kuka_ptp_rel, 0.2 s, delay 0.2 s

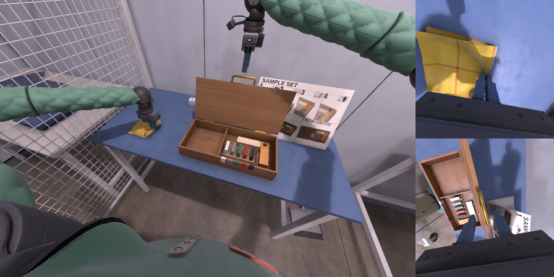R joints 100 28 -82 96 99 -101 -14, 774 -12 357, 0 -1 -100, 99 -11 0, 40. L joints 93 72 -109 114 83 -74 36, 659 451 24, 0 1 -100, -12 -99 -1, 4. Torso joints 682. Base. Head 12 48. Camera 141 21 589, 65 13 -74, 20 -98 0

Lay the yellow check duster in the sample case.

R: PTP_REL {A1 -0.01, A2 -0.05, A3 -0.03, A4 -0.03, A5 -0.02, A6 0.02, A7 0.01}
L: PTP_REL {A1 0.80, A2 -3.34, A3 0.45, A4 2.82, A5 -1.99, A6 -4.10, A7 6.38}
L: GRIP(0.2)
